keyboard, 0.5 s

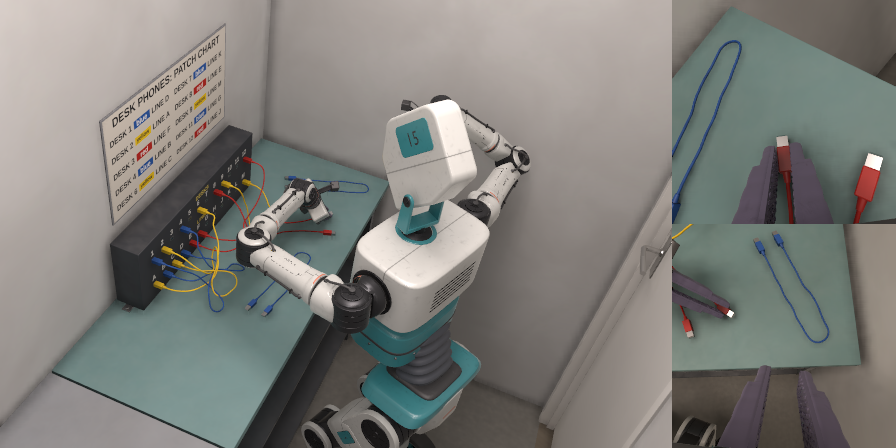R 328 1258 1732, -34 91 22, 53 0 85, 28. L 139 1449 1686, 34 76 55, 47 36 -80, 14. Camera 1472, 8 66 75, 99 -12 0

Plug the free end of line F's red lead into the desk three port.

L> a9 r30 s8 q3 x13
